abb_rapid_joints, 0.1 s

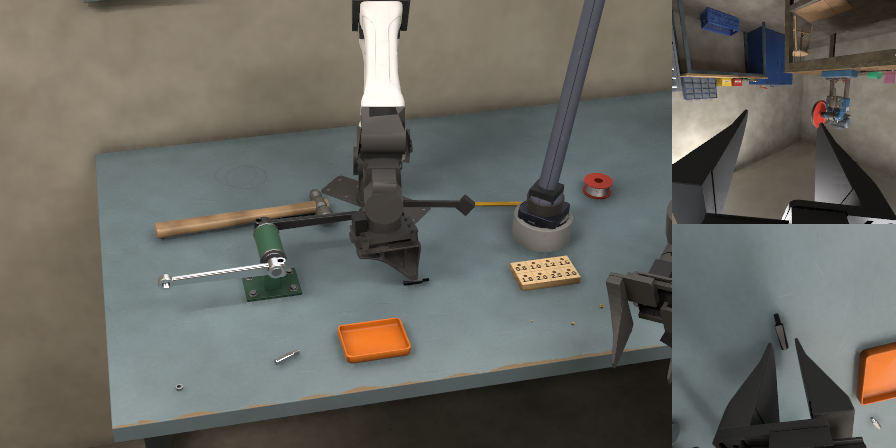R joints 33 -5 131 47 87 78, 239 -122 30, 6 10 -99, 70 70 12, 24. L joints 5 -47 164 -8 95 -10, 350 297 112, 95 0 -31, 6 98 19, 75. Camera 1498 555 1128, -68 -45 -58, -55 84 0
T_ROB_R: MoveAbsJ [33.0,-5.1,131.4,47.5,87.2,78.1], vmax, fine, tool0;
T_ROB_R: g_MoveTo 24.1;
T_ROB_L: MoveAbsJ [4.8,-47.5,163.5,-7.6,94.6,-9.7], vmax, fine, tool0;
T_ROB_L: g_MoveTo 75.0;

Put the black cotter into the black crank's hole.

T_ROB_R: MoveAbsJ [25.3,2.0,127.0,51.5,76.5,70.2], vmax, fine, tool0;
